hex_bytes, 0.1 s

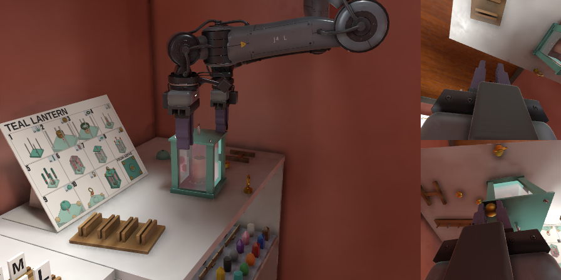R 37 336 1213, 0 100 0, -28 0 -96, 24. L -57 279 883, 0 100 0, 19 0 98, 24. Base. Camera 522, 0 30 96, 100 0 0

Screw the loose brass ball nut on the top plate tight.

8008008008077F9AD4D9C800800800800800800BF4800800800
